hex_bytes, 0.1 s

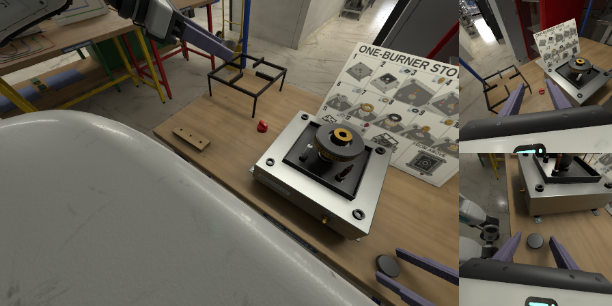R 375 473 24, -40 70 60, 84 1 55, 76. L -20 185 439, 76 56 33, 40 0 -92, 59. Base. Camera 1300, 0 81 59, 100 0 0

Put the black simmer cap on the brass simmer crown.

7FA80180D80080080067B8008008008008008008A1800800800
